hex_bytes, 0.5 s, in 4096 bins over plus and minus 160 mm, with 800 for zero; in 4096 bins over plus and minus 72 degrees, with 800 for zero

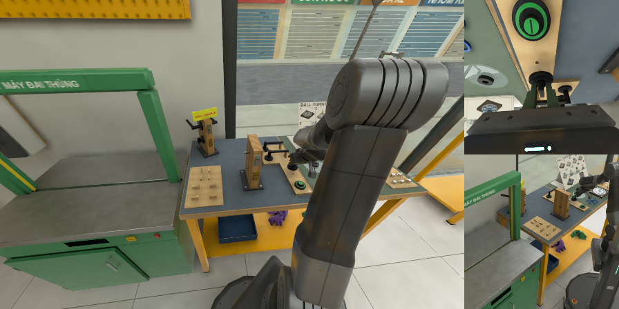R 312 519 594, -7 83 56, -99 1 -14, 17. Base. Head 47 38. Camera 589, 0 61 79, 100 0 0

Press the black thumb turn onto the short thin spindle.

941B984EA7E7907627FFF800800800800800
